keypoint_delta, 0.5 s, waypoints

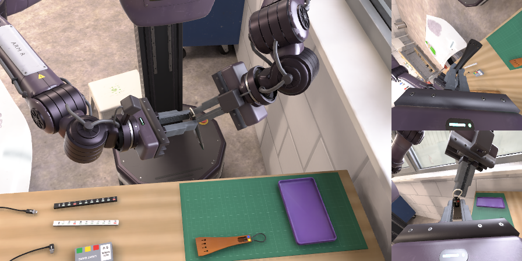R -1 577 503, 85 26 46, 44 13 -89, 17. L 27 554 502, -70 70 16, 45 60 -66, 6. Camera 836, 2 77 64, 100 -3 0

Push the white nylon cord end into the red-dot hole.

R500500500507502486492497515 L521490509502503497498498503
